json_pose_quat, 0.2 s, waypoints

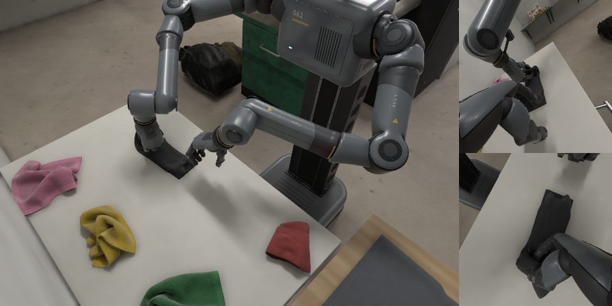R 564 -295 157, -20 -73 -66, 18 63 -75, 8, tips 17 35 123, 25 60 124, 6 59 123, -13 57 121. L 519 -47 202, 0 -1 -100, -28 96 -1, 43, tips 17 -17 124, 26 -76 125, 6 -77 125, -15 -77 121. Base. Camera 941 459 953, -47 -47 -74, -71 71 0
{"right": {"position": [0.564, -0.295, 0.157], "rotation": [0.056, -0.124, -0.902, 0.410], "gripper": 0.008, "thumb": [0.017, 0.035, 0.123], "index": [0.025, 0.060, 0.124], "middle": [0.006, 0.059, 0.123], "ring": [-0.013, 0.057, 0.121]}, "left": {"position": [0.519, -0.047, 0.202], "rotation": [0.000, -0.139, 0.990, -0.004], "gripper": 0.043, "thumb": [0.017, -0.017, 0.124], "index": [0.026, -0.076, 0.125], "middle": [0.006, -0.077, 0.125], "ring": [-0.015, -0.077, 0.121]}, "base": [0.000, 0.000, 0.000]}

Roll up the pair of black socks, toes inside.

{"right": {"position": [0.565, -0.294, 0.159], "rotation": [0.054, -0.125, -0.920, 0.368], "gripper": 0.000, "thumb": [0.017, 0.036, 0.122], "middle": [0.006, 0.062, 0.124], "ring": [-0.014, 0.061, 0.121]}, "left": {"position": [0.520, -0.048, 0.202], "index": [0.026, -0.077, 0.125]}}
